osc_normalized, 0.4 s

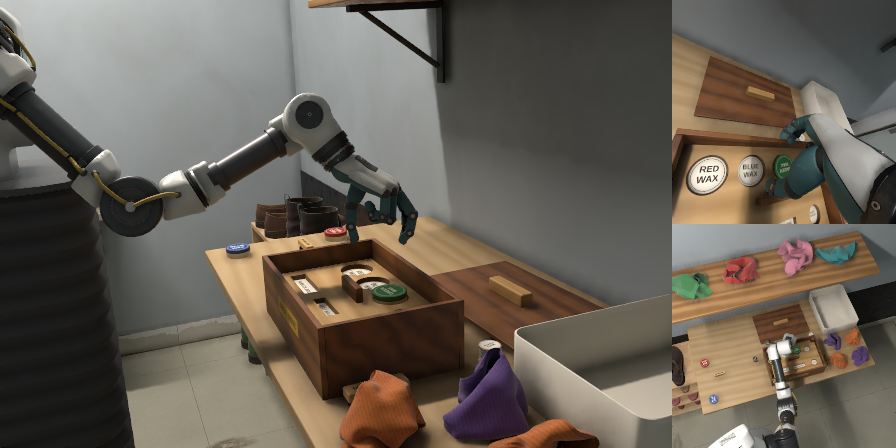R 588 -383 159, -2 -3 -100, 86 -50 0, 65, tips 15 7 125, 24 87 126, 6 87 125, -10 40 66, -21 39 60. Base. Camera 179 -1340 476, 32 91 -27, 94 -35 -6

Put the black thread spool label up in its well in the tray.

[0.038, 0.253, 0.041, -0.056, 0.020, 0.425, -0.36, 0.000, 0.000, 0.000, 0.000, 0.000, 0.000, 0.000, 0.000, 0.000, 0.000, 0.000, 0.000, 0.000, 0.000, 0.000, 0.000, 0.000, 0.000]
